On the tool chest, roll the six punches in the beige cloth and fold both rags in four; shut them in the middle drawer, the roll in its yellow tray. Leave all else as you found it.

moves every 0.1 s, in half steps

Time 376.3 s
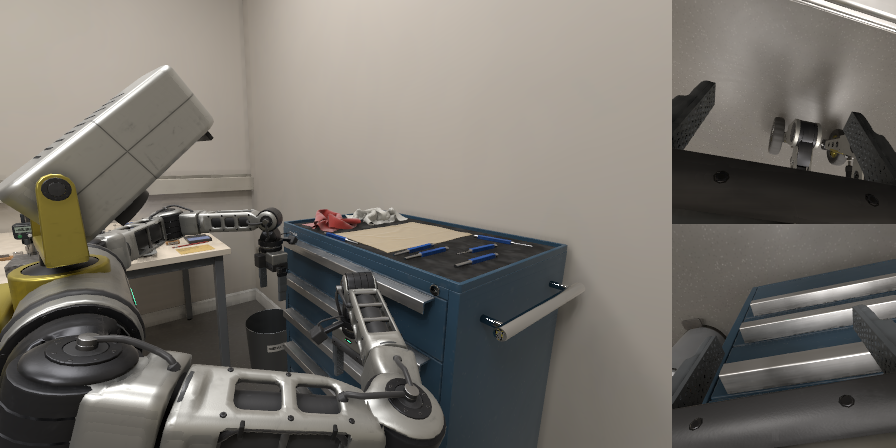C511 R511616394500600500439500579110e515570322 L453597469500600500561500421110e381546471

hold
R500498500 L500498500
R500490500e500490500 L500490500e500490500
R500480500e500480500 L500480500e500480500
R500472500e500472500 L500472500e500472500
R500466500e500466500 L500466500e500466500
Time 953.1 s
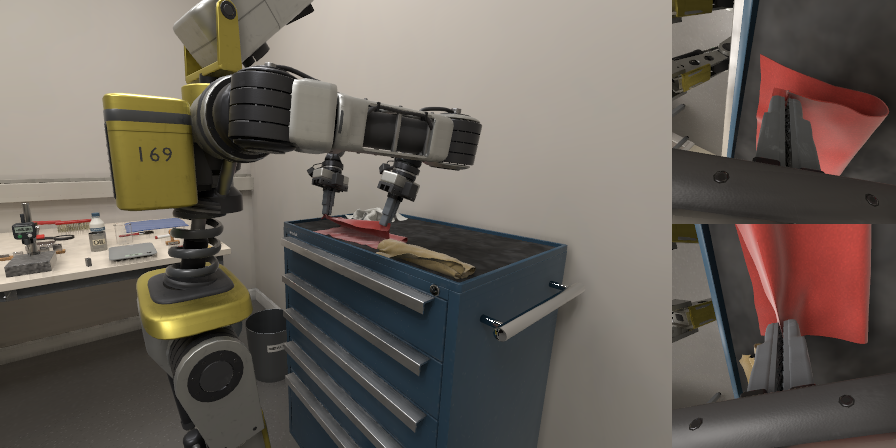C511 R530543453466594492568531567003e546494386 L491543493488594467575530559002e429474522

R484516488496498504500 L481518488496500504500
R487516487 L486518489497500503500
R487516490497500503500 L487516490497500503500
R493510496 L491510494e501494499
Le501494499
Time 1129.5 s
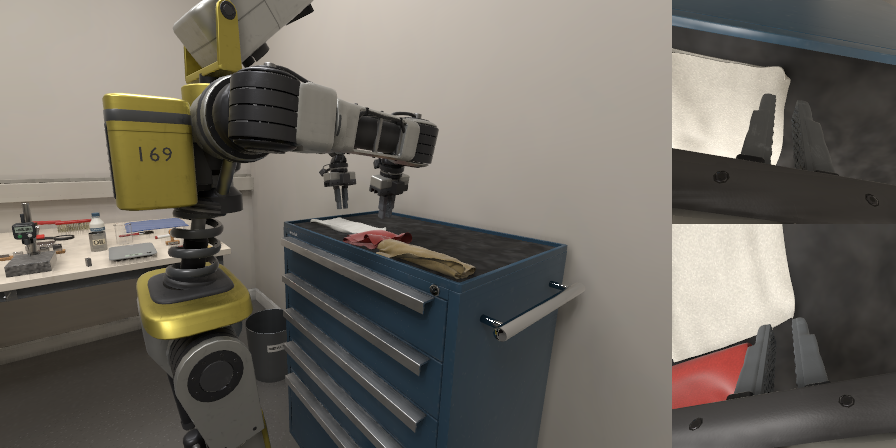C511 R537543488494597524583491556016e535493404 L505545539509599486586499551016e434479521

R521462429493496499500 L486492489504536499500
R521462429492494500500 L484494488504538499500
R520462430492494500500 L483496489506538497500
R520464428493494499500e530490443 L484494490506538497500
R528472419493498499500 L484492490504538499500e483488500
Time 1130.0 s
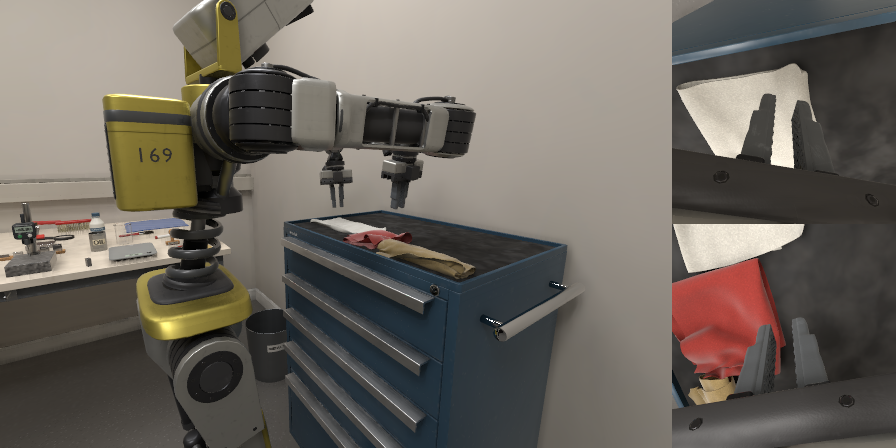C511 R543533468495598517580494560016e545489389 L501543536507599488598495517016e429478522

R538482412492500500500 L484492490504536499500
R542486410492502500500 L484494490506536497500
R539488410492502500500 L484494490506538497500
R539486410493502499500 L484492490506538497500
R541486409493500499500 L486494489504536499500
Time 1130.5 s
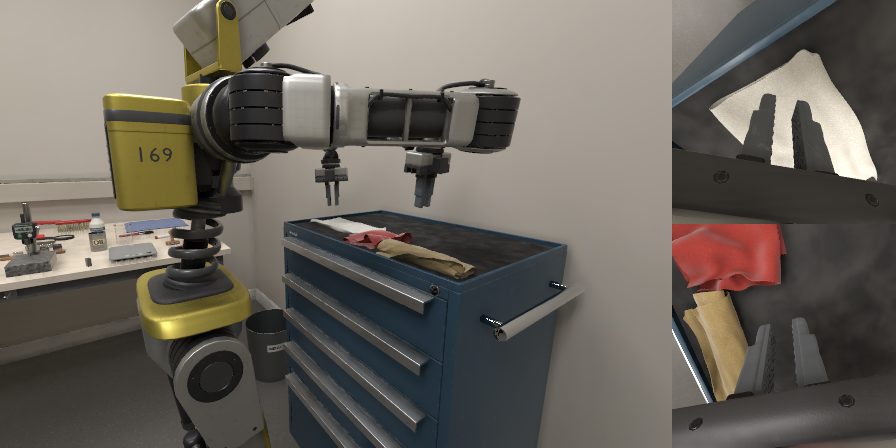C511 R554529444496599511581497559016e551487369 L496541533506599491598492482016e424477523

R541486409493500499500 L484494490504536499500
R541486412492502500500 L486494492504534499500
R539486410492502500500 L491496494504522499500
R537488416493502499500
R523492447 L500500500
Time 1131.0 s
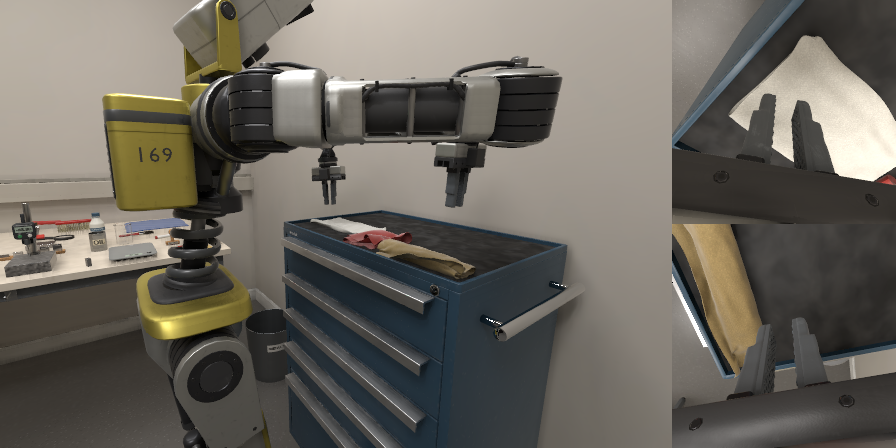C511 R564525420497600505582500558016e552485350 L494540532506600493592492462016e421477523

R508498483
hold
hold
hold
hold
R500500500 L497508497501514501516
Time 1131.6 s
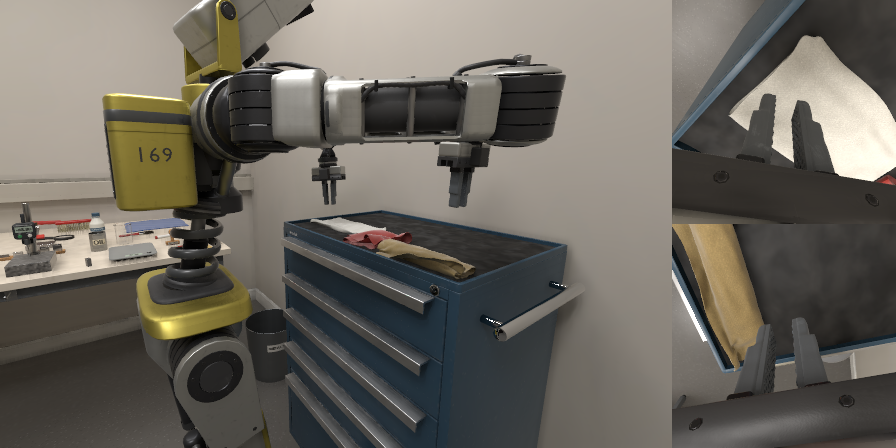C511 R565525420497600505582500558016e552485348 L494540532505600493592492462016e421477523

L491518494503528500500
L490522493503534500500
L490520493503536500500
L491520494503536500500
L491520494503534500500
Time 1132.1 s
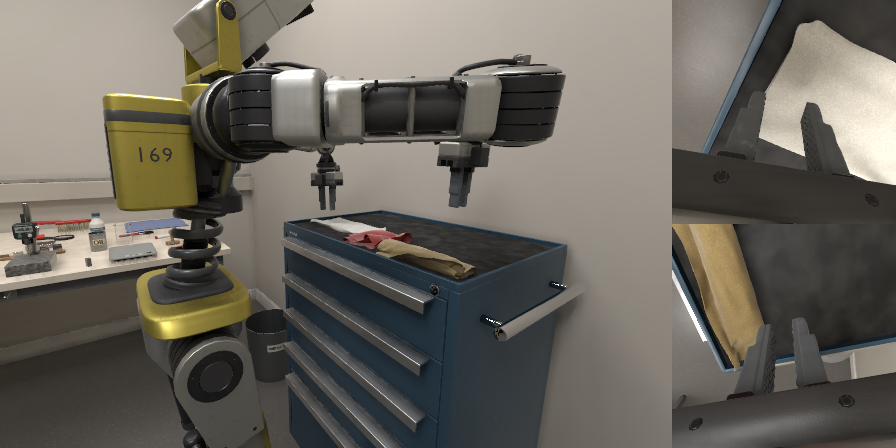C511 R565525420497600505582500558016e552485348 L492545530503600494577494436032e419479523

L491520494504534499500
L491518494504532499500
L494510494503520500500
L499504499e503496500
Le504490499
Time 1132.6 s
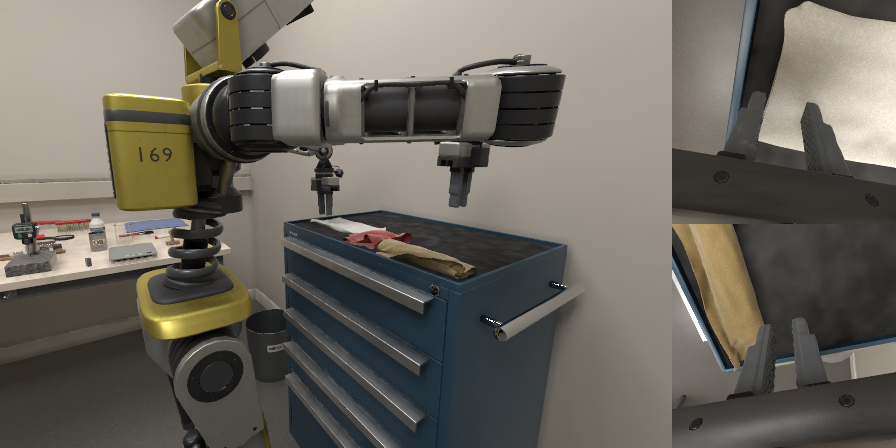C511 R565525420497600505582500558016e552485348 L490549529503600497561496421032e418480523

hold
hold
L504516499
L507532498
L506528500
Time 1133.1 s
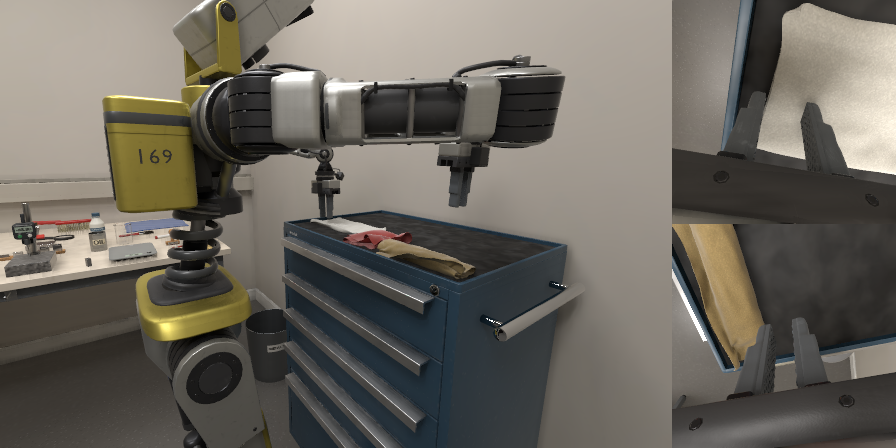C511 R565525420497600505582500558016e552486348 L491552529503600496561495421032e420480523

L501516501
L499508501
L500508500
hold
L500502500
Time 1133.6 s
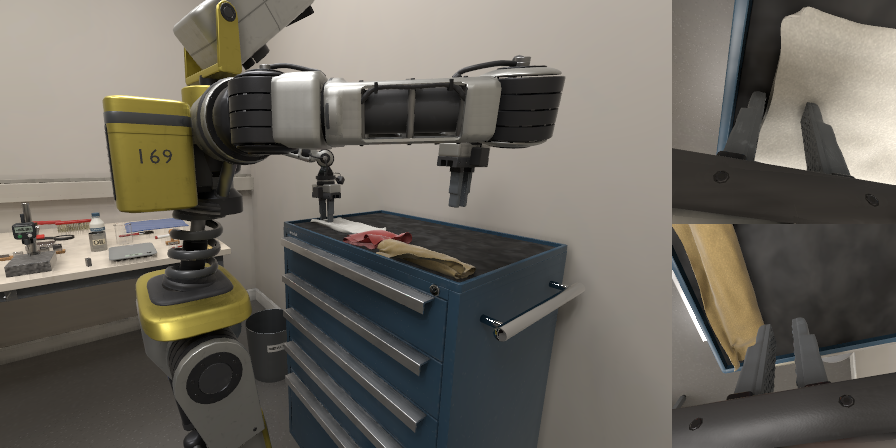C511 R565525420497600505582500558016e552486348 L491555529503600496561495421032e421481523

hold
hold
L501500499500500500497
L501500499500500500496
L503502497500500500497
hold
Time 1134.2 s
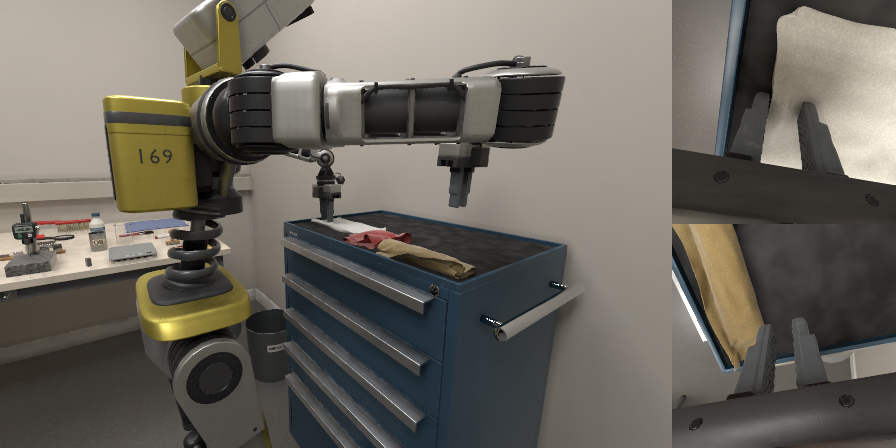C511 R565525420497600505582500558016e552486348 L492555529503600496561495421026e421481523

L503500497500500500497
hold
L501502496500500500497
hold
L501502499499500501497
